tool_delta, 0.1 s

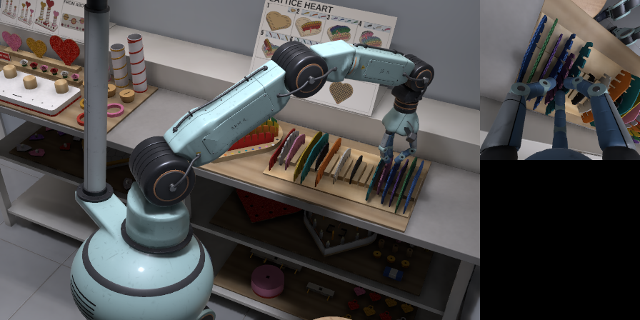R 417 1003 1309, -8 99 -8, -89 -3 45, 15, tips 0 -16 147, 13 8 147, -13 8 146. Base. Camera 1906, 0 61 79, 100 0 0

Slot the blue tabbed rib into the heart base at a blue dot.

R500493507501500499501t500500500i500500500m501500500 B500500500
